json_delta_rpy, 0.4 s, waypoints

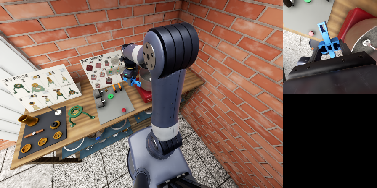R 478 50 261, -1 1 -100, 71 -70 -1, 59. Base. Camera 10 132 757, 55 -18 -81, -31 -95 0

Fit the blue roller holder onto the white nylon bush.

{"arm": {"position": {"x": 44.6, "y": -130.3, "z": 23.0}, "rotation": {"roll": -0.2, "pitch": 0.3, "yaw": -27.2}, "grip": 0.45}}
